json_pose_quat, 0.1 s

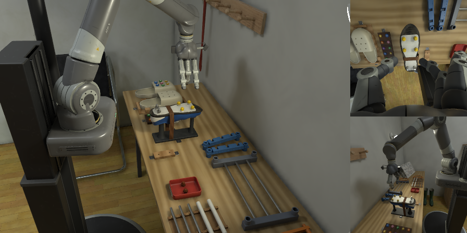R 468 370 332, 0 0 -100, 9 -100 0, 55, tips 0 -40 176, 30 116 165, 0 38 179, -30 125 157. Base. Camera 305 -910 937, 8 84 -54, 100 -8 2
{"arm": {"position": [0.468, 0.370, 0.332], "rotation": [0.001, -0.999, -0.046, -0.002], "gripper": 0.055, "thumb": [0.000, -0.040, 0.176], "index": [0.030, 0.116, 0.165], "middle": [0.000, 0.038, 0.179], "ring": [-0.030, 0.125, 0.157]}, "base": [0.000, 0.000, 0.000]}

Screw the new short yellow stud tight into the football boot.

{"arm": {"position": [0.462, 0.363, 0.342], "rotation": [-0.001, -0.999, -0.046, 0.000], "index": [0.030, 0.121, 0.160], "middle": [0.000, 0.038, 0.178]}}
